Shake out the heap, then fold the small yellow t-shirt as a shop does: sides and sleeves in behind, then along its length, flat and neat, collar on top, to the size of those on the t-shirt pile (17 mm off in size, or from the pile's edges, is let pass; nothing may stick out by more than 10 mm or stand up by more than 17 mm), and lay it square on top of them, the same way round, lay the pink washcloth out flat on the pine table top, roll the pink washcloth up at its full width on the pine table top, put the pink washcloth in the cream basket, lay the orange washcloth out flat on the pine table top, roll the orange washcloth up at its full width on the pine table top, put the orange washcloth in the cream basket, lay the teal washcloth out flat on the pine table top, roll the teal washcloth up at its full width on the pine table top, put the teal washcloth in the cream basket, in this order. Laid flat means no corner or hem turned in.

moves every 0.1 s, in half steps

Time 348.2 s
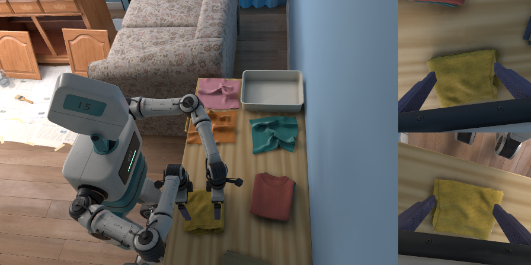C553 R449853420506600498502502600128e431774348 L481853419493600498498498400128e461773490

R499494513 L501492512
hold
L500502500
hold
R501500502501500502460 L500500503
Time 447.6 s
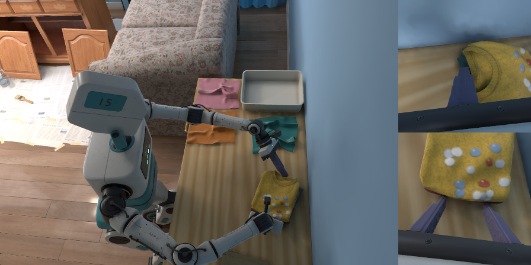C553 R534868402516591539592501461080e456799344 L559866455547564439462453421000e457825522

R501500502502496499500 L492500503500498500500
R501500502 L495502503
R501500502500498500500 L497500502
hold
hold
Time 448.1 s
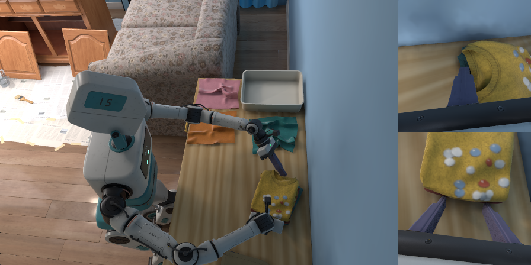C553 R534868403515591540593500463080e456799345 L558866456547564440463453420000e456826523

hold
hold
R500502500500502500500 L504500499
R499502498501504502500 L508500497
R499502498501506502500 L508500494500502500500
R499500498500506500500 L509500491
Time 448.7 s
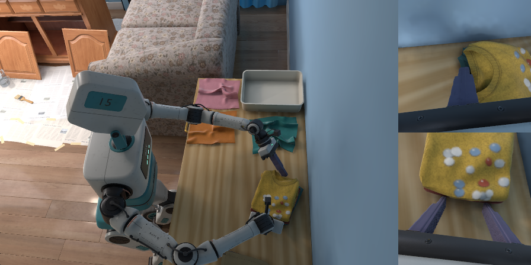C553 R534869402515590540592501462080e456799344 L559866456547564440463453420000e457825522

R497500500502506499500 L507500490500504500500
R497500500502506499500 L507500490
R497500500500506500500 L509500489500504500500
R497500500500506500500 L509500491
R499500498500506500500 L507498493500502500500
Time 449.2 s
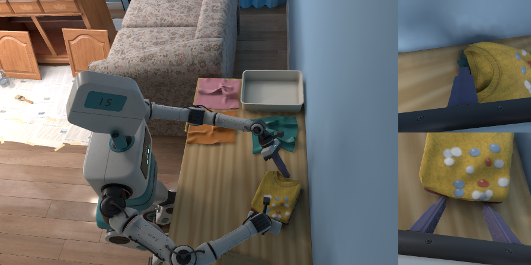C553 R533869402519590539590501455080e454799342 L561866454545564438460453421000e459822517

L507500493
R500500500500502500500
L502500496
hold
L500498497500502500500
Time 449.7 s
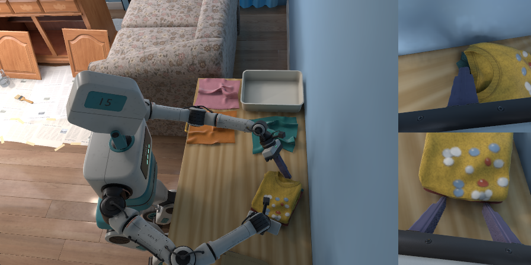C553 R533869402520590538589500453080e454799341 L562866453545564438460453422000e460820515

hold
hold
hold
R497502500498500501500 L502500506
R495502496497500502500 L507500513
R495500493495500503500 L510498520
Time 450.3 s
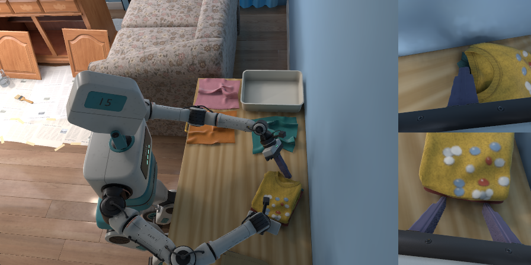C553 R533869402519591537589501453080e454799342 L563866454544565438459453422000e460819515

R497500492492500503500 L511498522
R498502494491500504500 L513500525
R497502495489500505500 L512498523497500500500
R497504495487498507500 L508500519
R498506497486498508500 L508504514
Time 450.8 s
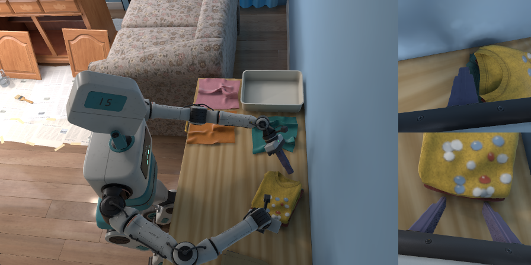C553 R532869400514595529589501454080e456797345 L566866460544564437459452423000e462816514

R500510500481500508500 L507510510
R500514500478500511500 L507516510
R501516502477500512500 L506520508
R502514503478500511500 L502520503
R503510508485500506500 L498516497
